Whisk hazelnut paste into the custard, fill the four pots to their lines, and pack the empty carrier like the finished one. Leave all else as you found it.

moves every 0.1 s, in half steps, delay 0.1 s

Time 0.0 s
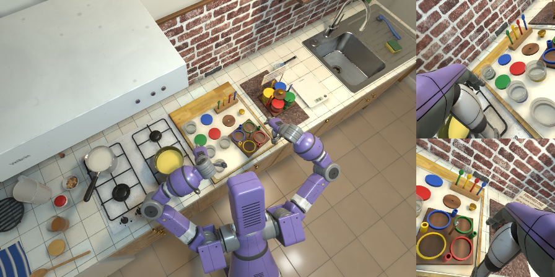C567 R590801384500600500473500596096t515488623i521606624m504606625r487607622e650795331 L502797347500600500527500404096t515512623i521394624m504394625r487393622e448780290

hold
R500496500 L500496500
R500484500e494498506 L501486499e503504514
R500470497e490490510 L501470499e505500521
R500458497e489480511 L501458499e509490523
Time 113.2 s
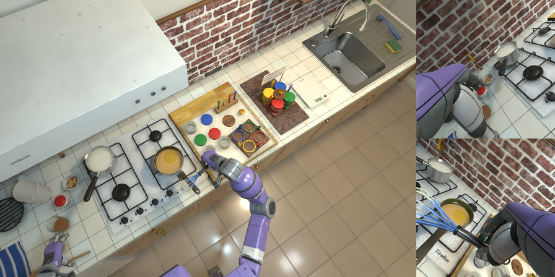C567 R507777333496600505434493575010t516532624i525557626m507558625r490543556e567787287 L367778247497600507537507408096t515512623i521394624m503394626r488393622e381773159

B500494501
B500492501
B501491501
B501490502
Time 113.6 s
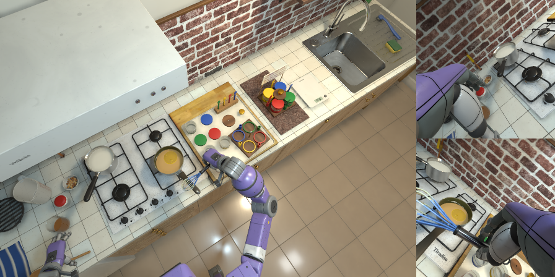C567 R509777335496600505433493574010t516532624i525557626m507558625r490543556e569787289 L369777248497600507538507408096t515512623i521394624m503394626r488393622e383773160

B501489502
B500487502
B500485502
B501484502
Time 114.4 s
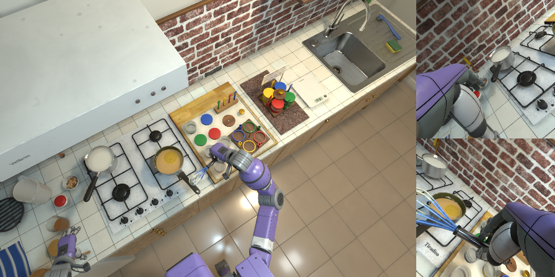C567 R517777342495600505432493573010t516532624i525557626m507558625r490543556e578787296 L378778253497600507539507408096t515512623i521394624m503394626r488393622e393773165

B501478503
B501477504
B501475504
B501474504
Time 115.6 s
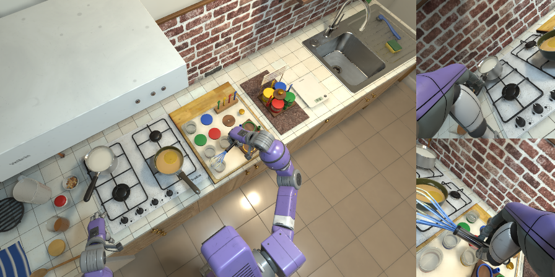C567 R540777362495600505430493571010t516532624i525557626m507558625r490543556e601786318 L404778268497600507542507410096t515512623i521394624m503394626r488393622e421773180

B501466505
B501465506
B502464506
B502462505
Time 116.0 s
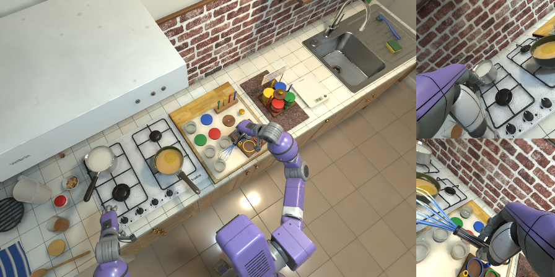C567 R549777370495600505429493570010t516532624i525557626m507558625r490543556e611786327 L415778274497600507543507410096t515512623i521394624m503394626r488393622e433773187

B502462505
B502461506
B502460506
B502460506
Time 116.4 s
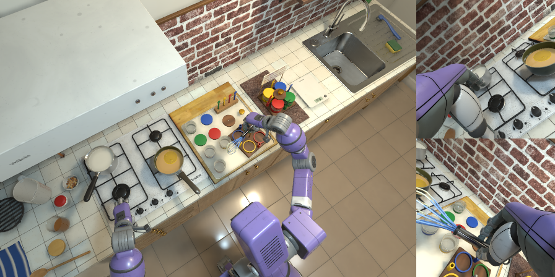C567 R559777380495600504428493569010t516532624i525557626m507558625r490543556e621787338 L426777282497600507545507411096t515512623i521394624m503394626r488393622e446773195

B502460505
B502460506
B501459506
B501459506
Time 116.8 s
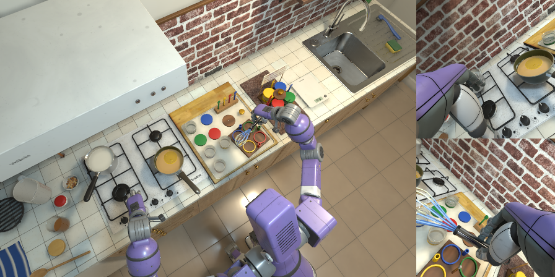C567 R570777391495600504427493568010t516532624i525557626m507558625r490543556e633787350 L439777291497600507546507412096t515512623i521394624m503394626r488393622e459773204

B502457506
B502457506
B502457506
B502457506
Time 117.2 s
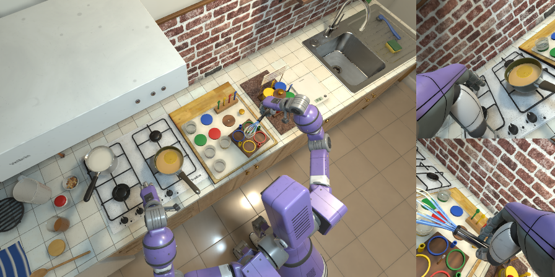C567 R581777402495600504425493566010t516532624i525557626m507558625r490543556e644786362 L451778300497600507548507412096t515512623i521394624m503394626r488393622e473773213

B502458506
B502457506
B502457507
B502457507
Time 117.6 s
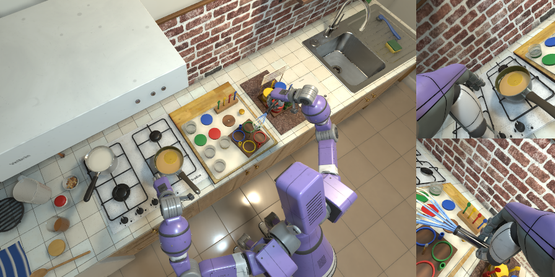C567 R592777413495600504424493565010t516532624i525557626m507558625r490543556e656786374 L464778309496600507549507413096t515512623i521394624m503394626r488393622e488773223

B502458506
B502458506
B502457506
B502457506
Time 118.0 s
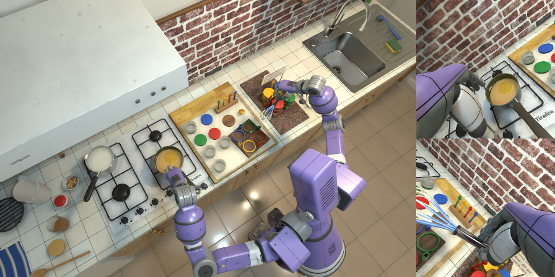C567 R602777425495600504423493563010t516532624i525557626m507558625r490543556e667786387 L476778318496600506551507414096t515512623i521394624m503394626r488393622e502773232

B502458506
B502458506
B502458506
B502458506
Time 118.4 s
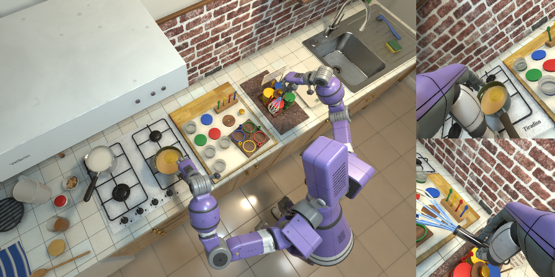C567 R612777437495600504422493562010t516532624i525557626m507558625r490543556e678786400 L488778327496600506553507415096t515512623i521394624m503394626r488393622e515773242

B502460506
B502460506
B502461506
B502460506
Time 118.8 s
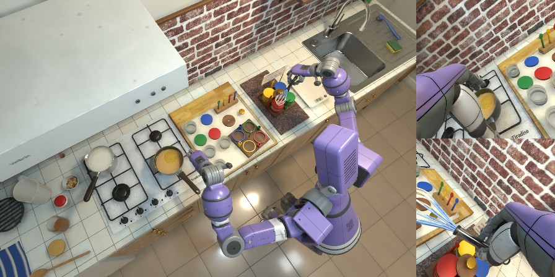C567 R622777448495600504421493561010t516532624i525557626m507558625r490543556e688787413 L500777337496600506554507416096t515512623i521394624m503394626r488393622e528773252

B502461505
B501462505
B501463505
B502464506
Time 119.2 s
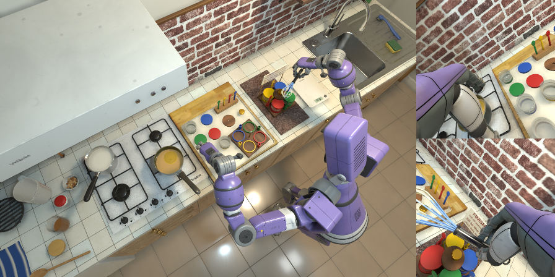C567 R631777460495600504420493560010t516532624i525557626m507558625r490543556e698786425 L511777346496600506555507417096t515512623i521394624m503394626r488393622e541773262

B502464506
B502465505
B501466504
B501467505
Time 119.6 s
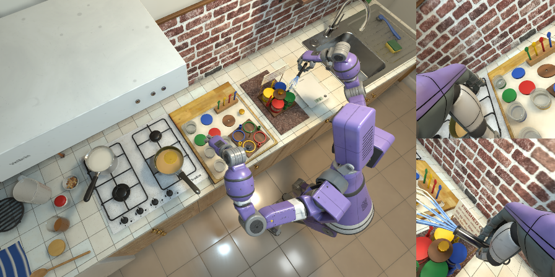C567 R639777470495600504419493558010t516532624i525557626m507558625r490543556e706787437 L520777355496600506557507418096t515512623i521394624m503394626r488393622e552773271

B501468505
B502469505
B502470504
B502470504
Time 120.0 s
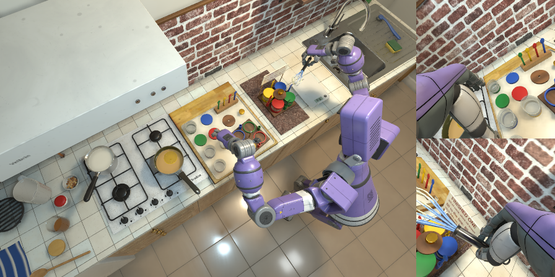C567 R646777479494600504418493557010t516532624i525557626m507558625r490543556e714787447 L529777362496600506558507419096t515512623i521394624m503394626r488393622e562773279

B501472504
B501474504
B501475504
B501475503
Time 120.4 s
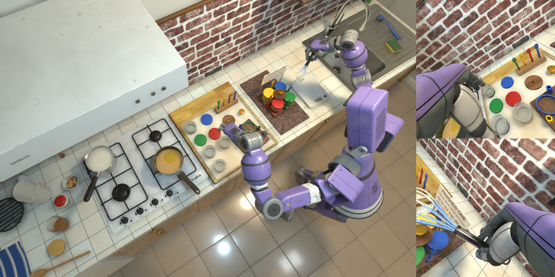C567 R652777487494600504418493556010t516532624i525557626m507558625r490543556e720787456 L537777369496600506559507419096t515512623i521394624m503394626r488393622e570773286

B501476503
B501478503
B501479503
B501481503
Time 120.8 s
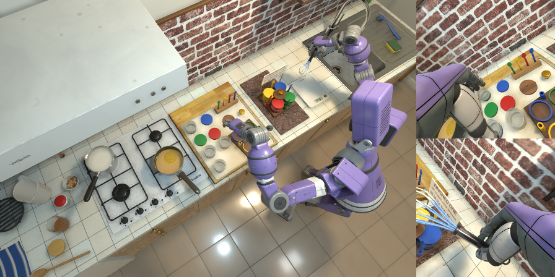C567 R657777494494600503417493555010t516532624i525557626m507558625r490543556e726787464 L543777375496600506559507420096t515512623i521394624m503394626r488393622e577773293

B501482503
B500483503
B500484502
B501485502
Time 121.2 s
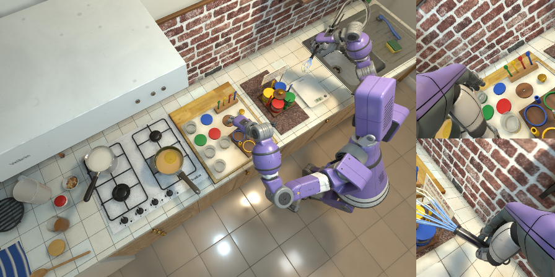C567 R661777500494600503417493555010t516532624i525557626m507558625r490543556e730787470 L547778379496600506560507420096t515512623i521394624m503394626r488393622e583773298

B501487502
B501488502
B500490501
B500491501
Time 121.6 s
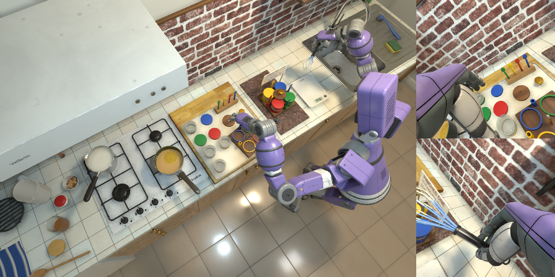C567 R663777504494600503416493554010t516532624i525557626m507558625r490543556e733787475 L551778383496600506561507421096t515512623i521394624m503394626r488393622e587773301

B500493501
B500494501
B500496501
B500497501
